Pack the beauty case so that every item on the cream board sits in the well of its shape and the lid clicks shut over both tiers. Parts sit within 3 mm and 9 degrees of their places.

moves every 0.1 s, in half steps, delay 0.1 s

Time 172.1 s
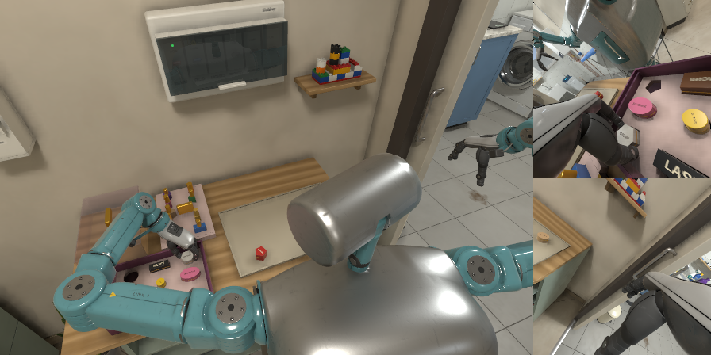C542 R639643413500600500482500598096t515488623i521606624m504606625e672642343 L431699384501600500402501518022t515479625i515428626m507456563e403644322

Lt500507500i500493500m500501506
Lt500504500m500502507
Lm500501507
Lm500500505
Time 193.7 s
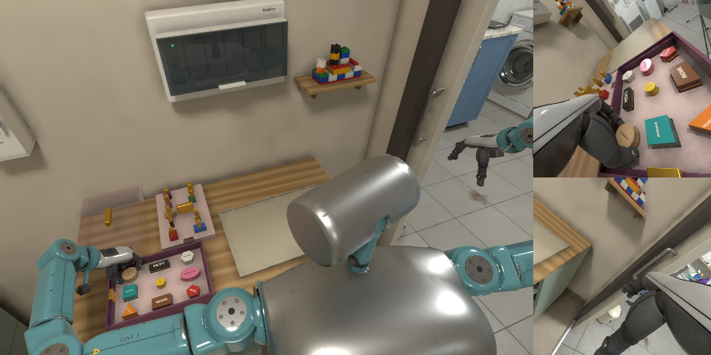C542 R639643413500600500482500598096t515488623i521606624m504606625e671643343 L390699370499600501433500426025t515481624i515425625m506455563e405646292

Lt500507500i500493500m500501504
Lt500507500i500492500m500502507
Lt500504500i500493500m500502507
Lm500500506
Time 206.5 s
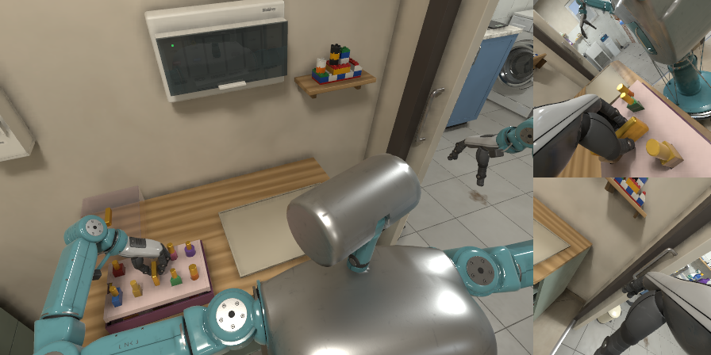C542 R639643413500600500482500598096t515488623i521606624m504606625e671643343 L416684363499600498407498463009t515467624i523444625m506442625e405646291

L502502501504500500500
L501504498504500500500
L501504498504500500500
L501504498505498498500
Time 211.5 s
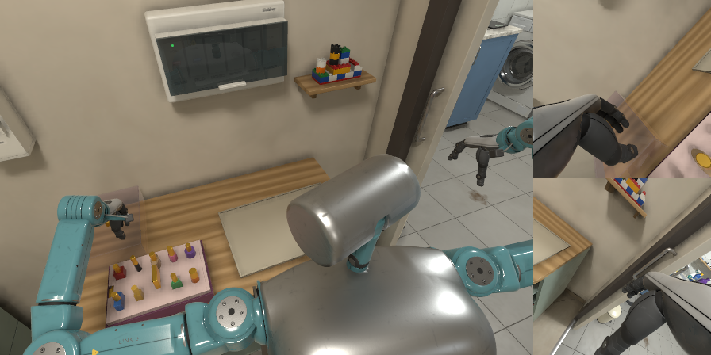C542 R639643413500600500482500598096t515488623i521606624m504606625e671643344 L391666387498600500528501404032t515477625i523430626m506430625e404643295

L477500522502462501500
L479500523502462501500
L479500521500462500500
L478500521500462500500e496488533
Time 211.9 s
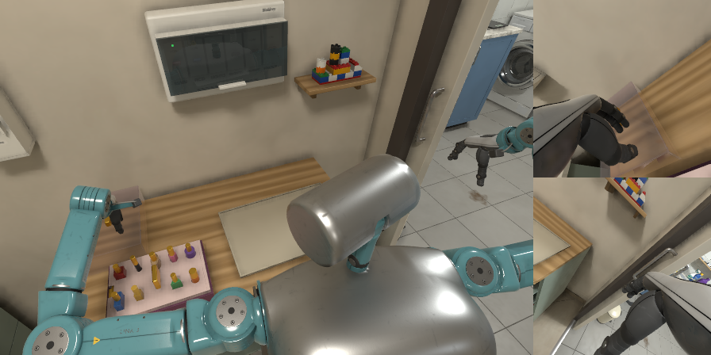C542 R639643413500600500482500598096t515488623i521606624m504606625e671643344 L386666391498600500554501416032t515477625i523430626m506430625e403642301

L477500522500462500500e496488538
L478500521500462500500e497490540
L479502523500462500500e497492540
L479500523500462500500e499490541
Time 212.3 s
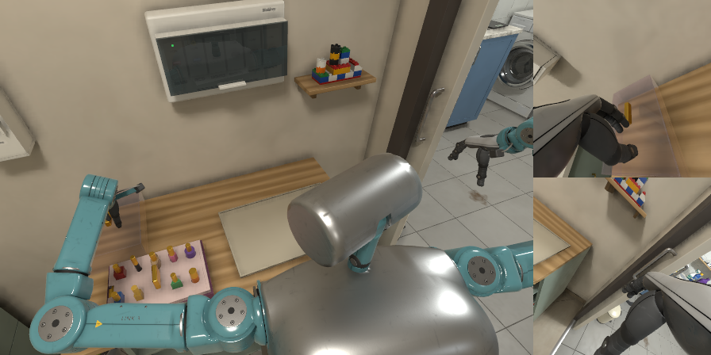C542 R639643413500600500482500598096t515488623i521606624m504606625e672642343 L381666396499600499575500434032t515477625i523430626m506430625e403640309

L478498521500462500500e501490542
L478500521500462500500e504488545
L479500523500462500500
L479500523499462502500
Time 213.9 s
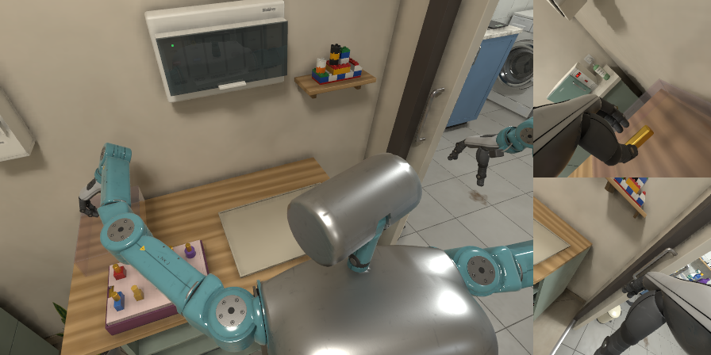C542 R639643413500600500482500598096t515488623i521606624m504606625e672642343 L364675413500600499595500532032t515477625i523430626m506430625e417636355

L498502499502500501500
L500500500
hold
hold
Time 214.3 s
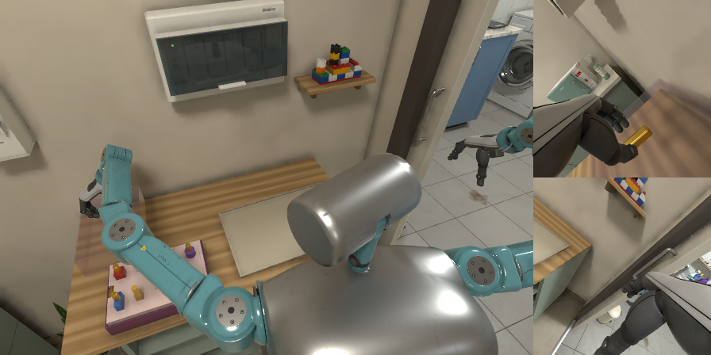C542 R639643413500600500482500598096t515488623i521606624m504606625e671642343 L364675413500600500595500532032t515477625i523430626m506430625e417637354

L500512500t500498500i501501500m500501500
L500526500
L500532500m500501500
L500528500
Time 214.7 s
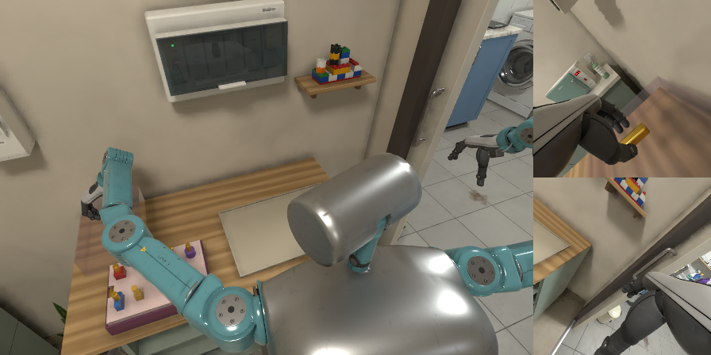C542 R639643413500600500482500598096t515488623i521606624m504606625e672642343 L364679413500600500595500532030t515475625i524431626m506430625e416638354

L500516500
hold
hold
hold
Lt500494500i500507500m500505500
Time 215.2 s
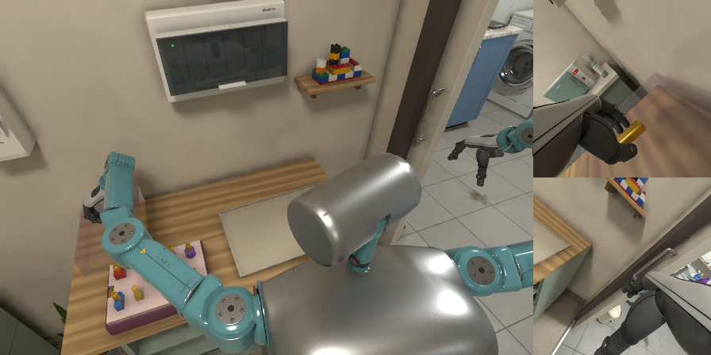C542 R639643413500600500482500598096t515488623i521606624m504606625e671642343 L364682413500600500595500532029t515475625i524431626m506431625e416640354

Lt500488500i500512500m500511500
Lt500497499i499502499m500501499
Lt501490497i499505498m500504498
Lt501484494i498507497m500506497
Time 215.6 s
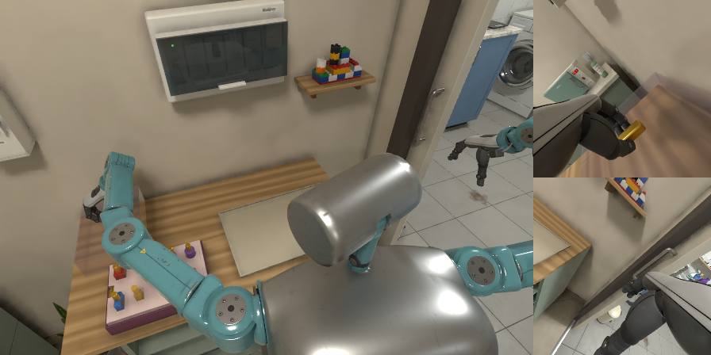C542 R639643413500600500482500598096t515488623i521606624m504606625e672642343 L364681413500600500595500532016t515469624i524438625m506437625e416640354

Lt502480493i499510497m500510497
hold
Lm499507498
hold
Li498509497
hold
hold
L500498500
L500496500
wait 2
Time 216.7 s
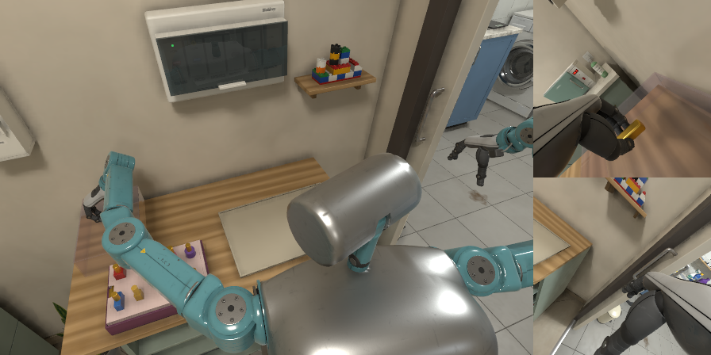C542 R639643413500600500482500598096t515488623i521606624m504606625e671642343 L363681413500600500595500532011t515466623i524440625m506440624e416640354

hold
L500496500
L500494500
L502488501
L502482501e502484501
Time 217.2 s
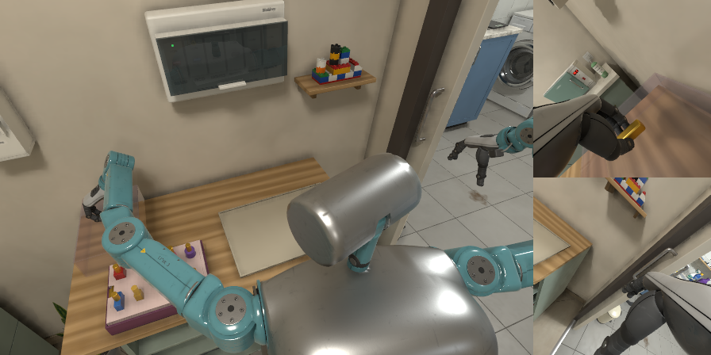C542 R639643413500600500482500598096t515488623i521606624m504606625e671642343 L363681413500600500595500532011t515465623i524440625m506439624e416639354

L500474500
L500462500
L500444500
L501428498
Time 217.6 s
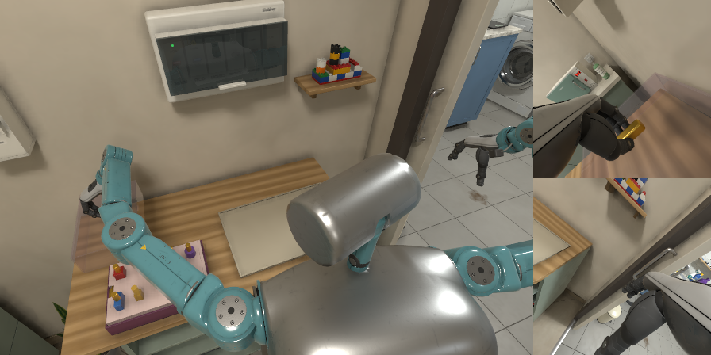C542 R638643413500600500482500598096t515488623i521606624m504606625e671642343 L364675413500600500595500532011t515465623i524440625m506439625e417636354

L504416495500502500500
L510410491500508500500
L520414480500518500500
L531426470500526500500
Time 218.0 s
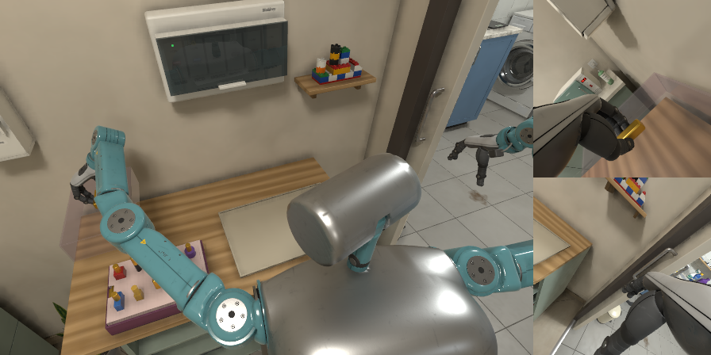C542 R639643413500600500482500598096t515488623i521606624m504606625e671642343 L365657412500600500596500528011t515465623i524440625m506439625e419629355

L536448464500532500500
Re499500502 L539466463498534499500e463498426
L539478461498534499500
L539486461501534498500m500508496
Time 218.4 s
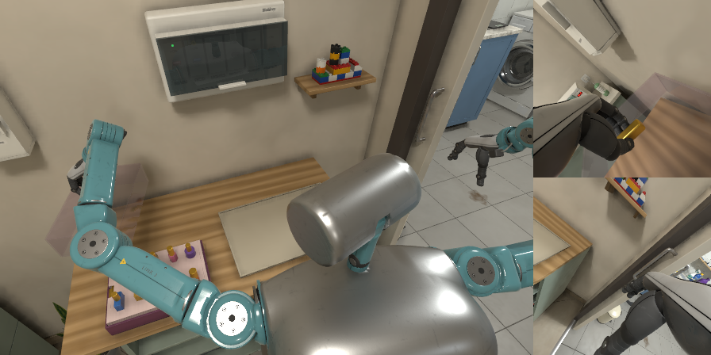C542 R639643413500600500482500598096t515488623i521606624m504606625e671643343 L373646403499600500600501502011t515465623i524440625m506439625e409627337

L539492461501534498500
L539496463499534497500
L539498463498534499500
L539500463498534499500
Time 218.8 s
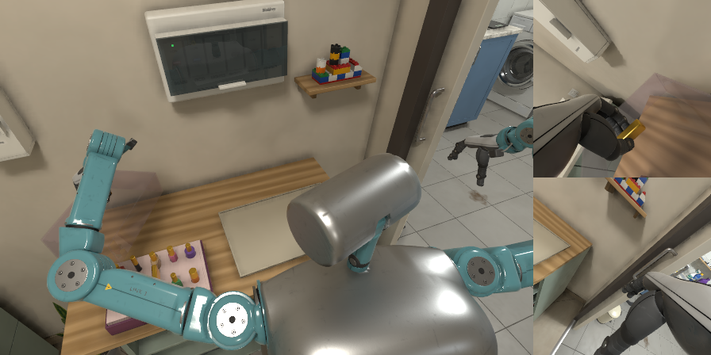C542 R639643413500600500482500598096t515488623i521606624m504606625e671643343 L381646396499600500598501481011t515465623i524440625m506440624e406630327

L539500463499534497500
L541498463501534498500
L539498461501534498500
L539498461498534499500
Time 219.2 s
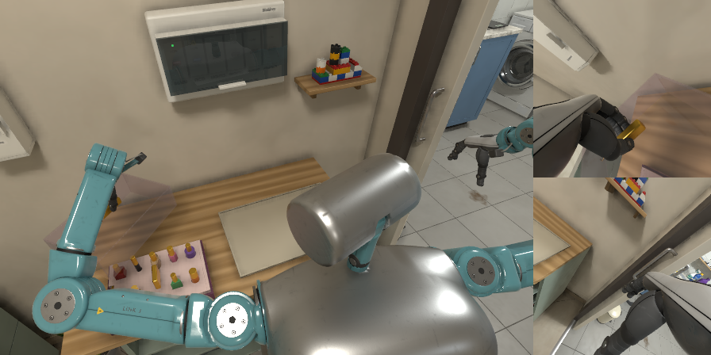C542 R639643413500600500482500598096t515488623i521606624m504606625e671643343 L389646388499600500590501457011t515465623i524440625m506440624e403634316

L539498463498534499500
L538498464499534497500
L539498463501534498500
L539498463500534500500
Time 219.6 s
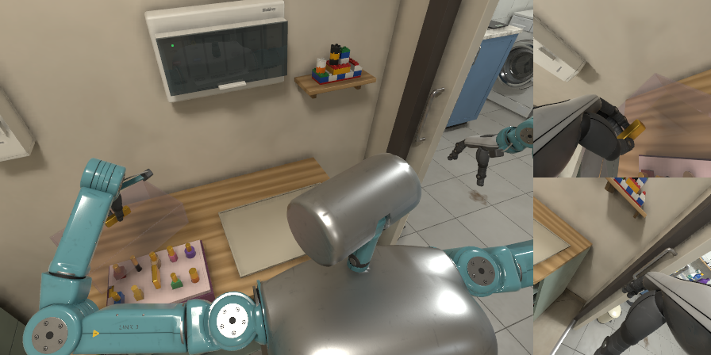C542 R639643413500600500482500598096t515488623i521606624m504606625e671643343 L398646379499600500575501433011t515465623i524440625m506440624e403638304

L539500463498534499500
L539502463499534497500
L539504463501534498500
L537508462500532500500t501483494
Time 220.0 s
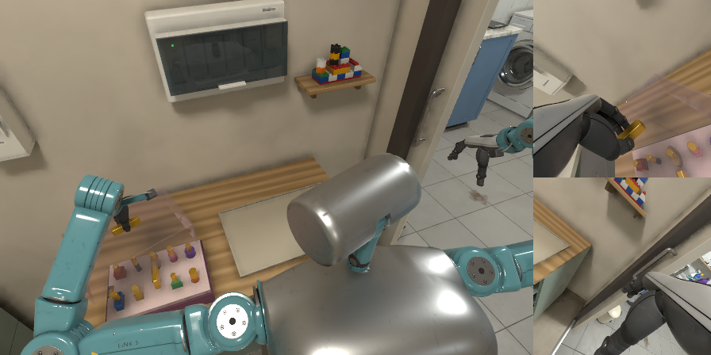C542 R639643413500600500482500598096t515488623i521606624m504606625e671643343 L405646372499600500558500419011t515465623i524440625m506440624e404641297

L539514463498532499500e507528464
L538524464499532497500e510532463
Re499500502 L530542472499528497500e515538456
L521556479500520500500e520536454
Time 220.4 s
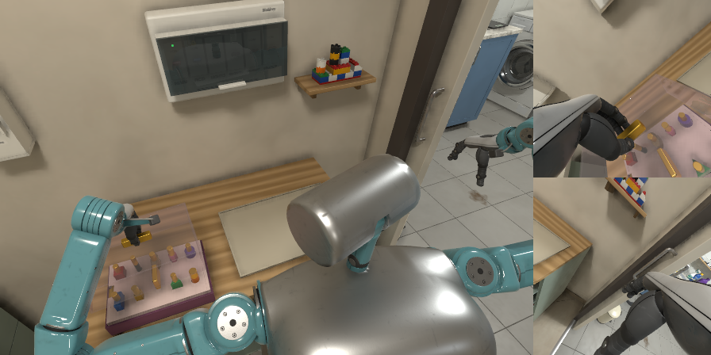C542 R639643413500600500482500598096t515488623i521606624m504606625e671643344 L413651365500600500538500407011t515466623i524440625m506440624e406647289

L512558488500510500500e519532458
L504546495
L500528500
L500514500
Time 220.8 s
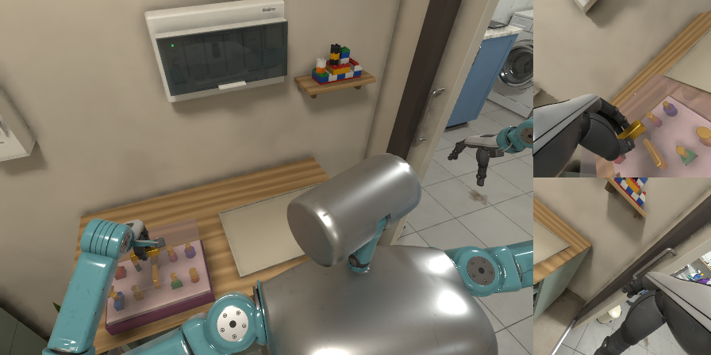C542 R639643413500600500482500598096t515488623i521606624m504606625e671642343 L415662362499600500531500405011t515466623i524440625m506440624e409653281

hold
hold
hold
L497498503499500497500
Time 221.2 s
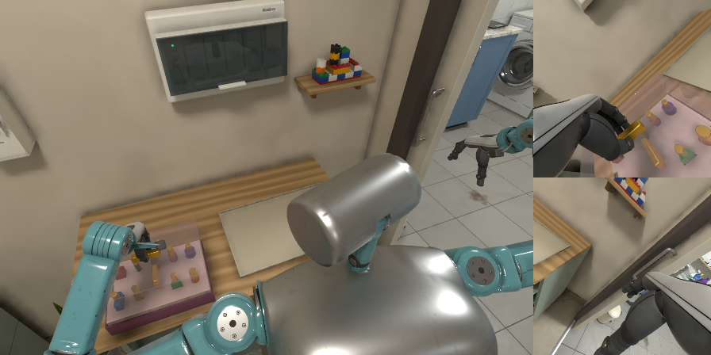C542 R639643413500600500482500598096t515488623i521606624m504606625e671642343 L415663362500600500531500405011t515466623i524440625m506440624e410654279

L491498505498500495500
L489498506
L490500507497498497500
L490500507497498497500
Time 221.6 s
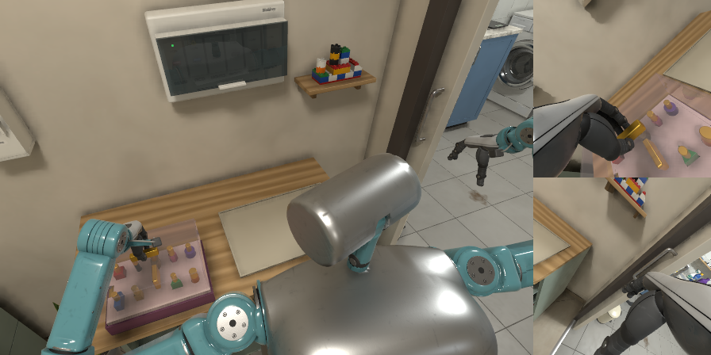C542 R639643413500600500482500598096t515488623i521606624m504606625e671642343 L413663363502600499531498405011t515466623i524440625m506440624e410653280

L491500505498498495500
L495502502
L499506502
L500508500
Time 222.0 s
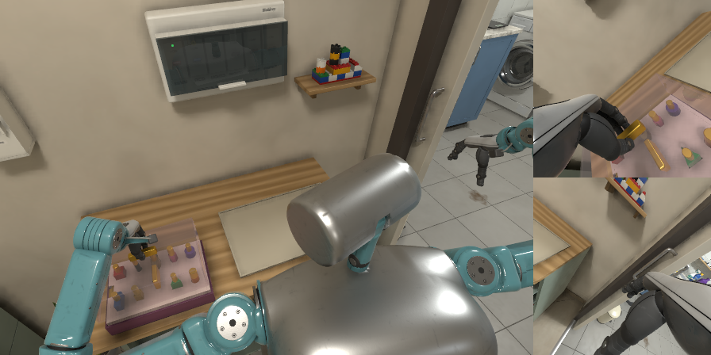C542 R639643413500600500482500598096t515488623i521606624m504606625e671642343 L412664364505600498532496405011t515466623i524440625m506440624e409653281

L503508499
L503506497
L506506496
L508504497
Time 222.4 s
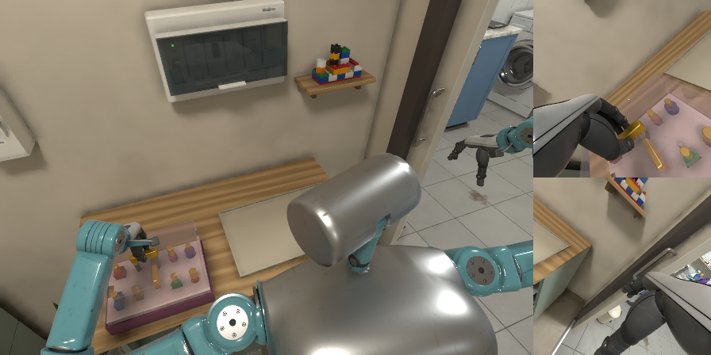C542 R639643413500600500482500598096t515488623i521606624m504606625e671642343 L413666364505600498532496405011t515466623i524440625m506440624e410653280

L508500497
L508498497t502484495
L509500495502500501500
L506502496501500503500
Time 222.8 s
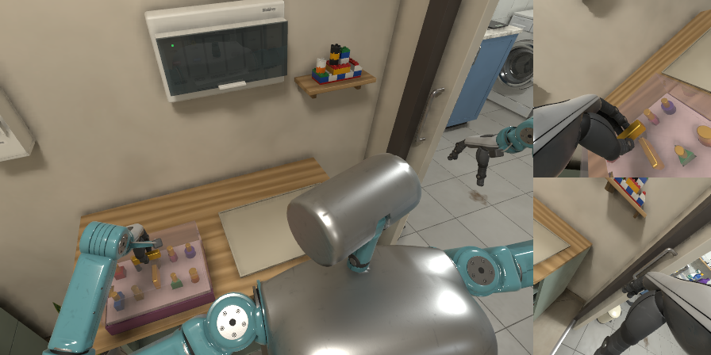C542 R639643413500600500482500598096t515488623i521606624m504606625e671642343 L414666363505600498532496405011t515466624i524440625m506440624e410654279

L503504497503500503500
L503504497503500503500
L504504495503500503500
L503504497
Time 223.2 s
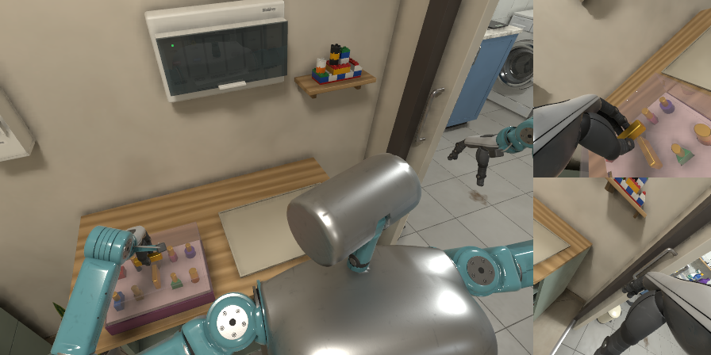C542 R639643413500600500482500598096t515488623i521606624m504606625e671642343 L415667363502600500533499405011t515466624i524440625m506440624e411655277

L503504497501500503500
L501504498503500503500
L498504499503500503500
L497504501
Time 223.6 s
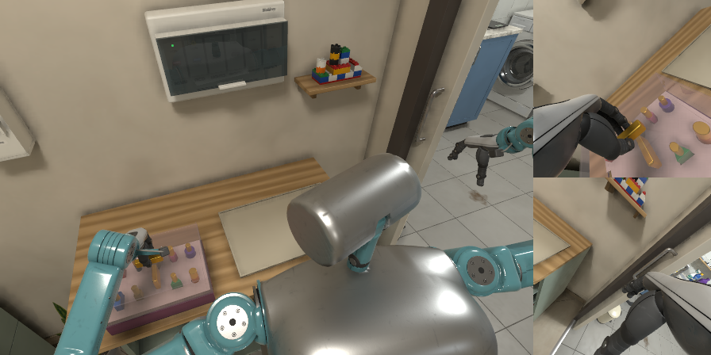C542 R639643413500600500482500598096t515488623i521606624m504606625e671642343 L415669362500600502533501405011t515466624i524440625m506440624e412656276

hold
hold
L500506500e501512498
L500512500
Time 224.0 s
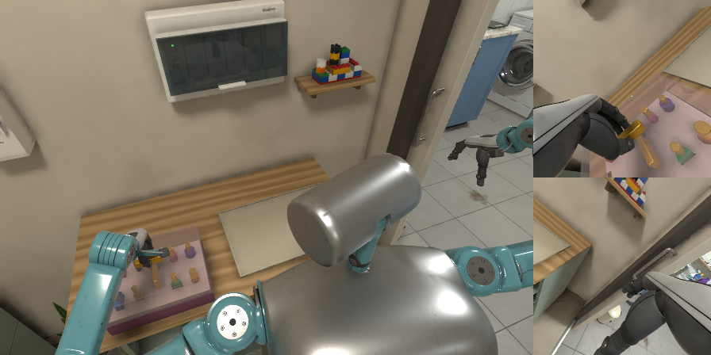C542 R639643413500600500482500598096t515488623i521606624m504606625e671642343 L415669362499600502532502405011t515466624i524440625m506440624e412656275

L500516500
L500520500500500500500
L500522500
L500524500t502482494m500506498
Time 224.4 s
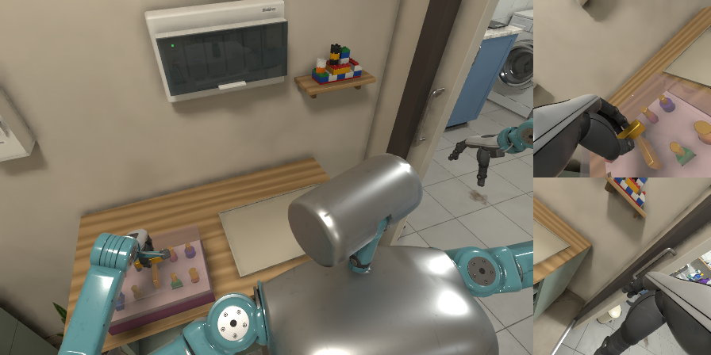C542 R639643412500600500482500598096t515488623i521606624m504606625e671642343 L415670362499600503533503406010t515466624i523440624m506440624e413657275

hold
hold
L498516499
L498510499
L500506500
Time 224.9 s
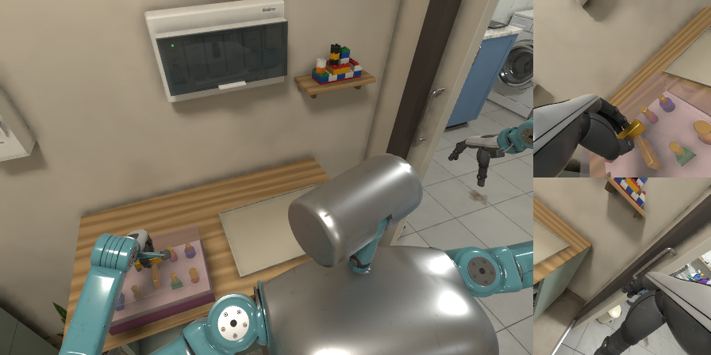C542 R639643412500600500482500598096t515488623i521606624m504606625e671643343 L415670362499600503533503406010t515466624i523440624m506440624e413657275

L500504500
L500504500
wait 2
L500500500
L500496500
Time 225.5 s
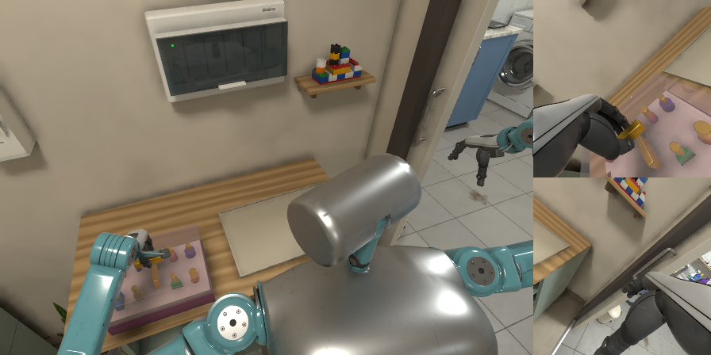C542 R639643413500600500482500598096t515488623i521606624m504606625e671643343 L415670362499600502533503406011t515466624i524440625m507440624e413657275

L500494500
L500494500
L500494500
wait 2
L500496500t501491497i499505498m500504498
Lt499500500i500501500m500501500
Lt500501500i500499500m500499500
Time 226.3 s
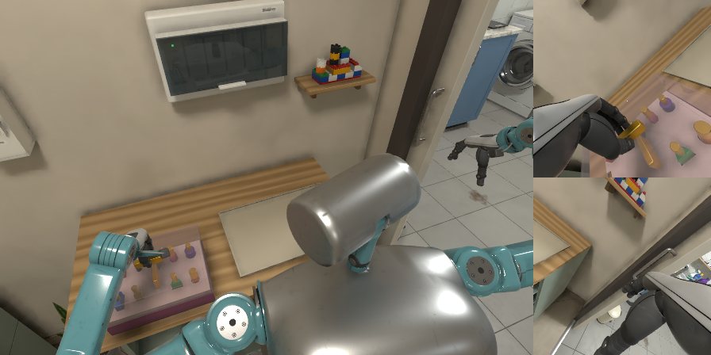C542 R639643413500600500482500598096t515488623i521606624m504606625e671643343 L415669362499600502533502405011t515466624i524440625m507439625e412656275

L500496500t500501500i500498500m500498500
Lt500501500i500498500m500498500
Lt500502500i500497500m500497500
Lt500509500i500492500m500492500
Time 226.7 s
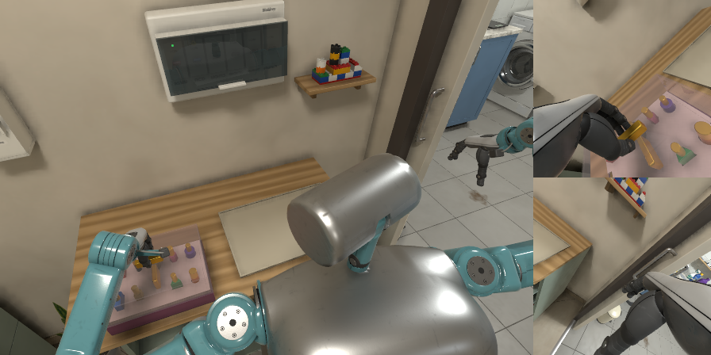C542 R639643413500600500482500598096t515488623i521606624m504606625e671643343 L415669362499600502533503405016t515468624i524437625m507437625e412656276

Lt500509500
hold
Li500498500
hold
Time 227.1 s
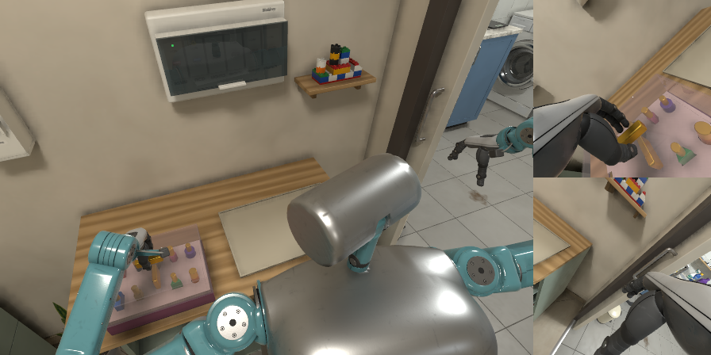C542 R639643413500600500482500598096t515488623i521606624m504606625e671643343 L415669362499600502533502405032t515476624i524430625m507430625e412656276

hold
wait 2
L500488500
L500468500
L503446499
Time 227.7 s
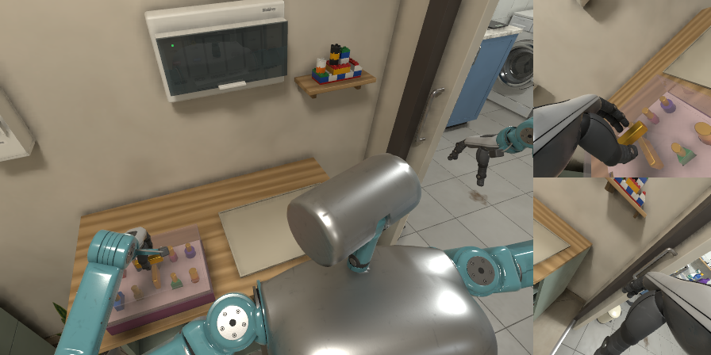C542 R639643413500600500482500598096t515488623i521606624m504606625e671643343 L415667362499600502533503405033t515477624i524429625m507429625e412656276

L509428495
L520422489e479476543
L534428482e480476546
L538444480
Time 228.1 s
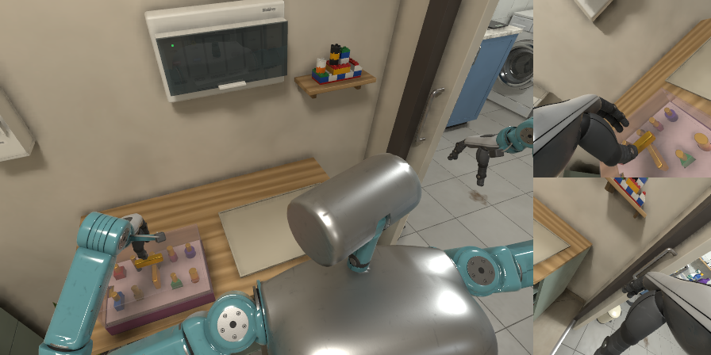C542 R639643413500600500482500598096t515488623i521606624m504606625e671642343 L418652361499600503533503405033t515477624i524429625m507429625e408651283

L532464483
L520480489
L509492495
hold
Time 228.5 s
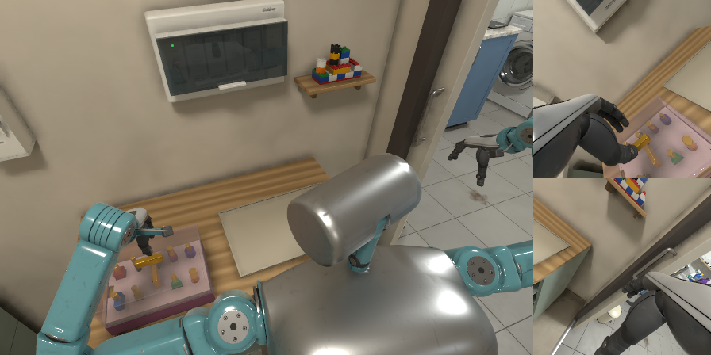C542 R639643413500600500482500598096t515488623i521606624m504606625e671642343 L424645357499600503533503406033t515477624i524429625m507429625e406648288

hold
hold
hold
hold
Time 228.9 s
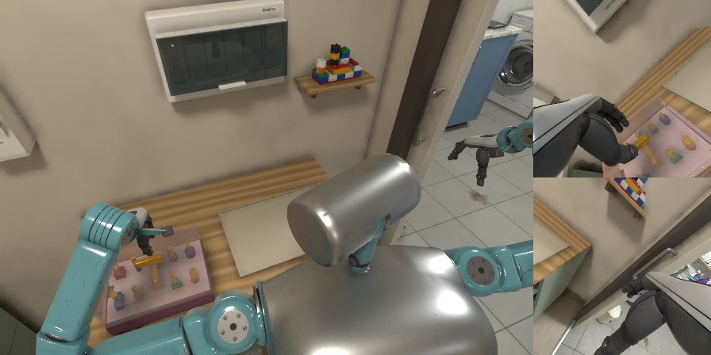C542 R639643413500600500482500598096t515488623i521606624m504606625e671642343 L424645357499600502533502405033t515477624i524429625m507429625e406648288

hold
hold
hold
hold
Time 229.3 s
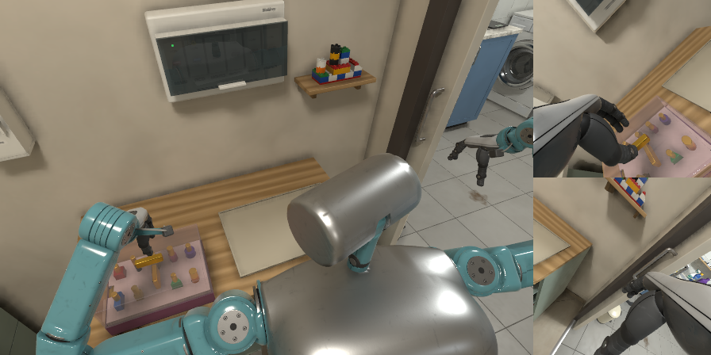C542 R639643413500600500482500598096t515488623i521606624m504606625e671642343 L424645358499600502533502405033t515477624i524429625m507429625e406648288

done
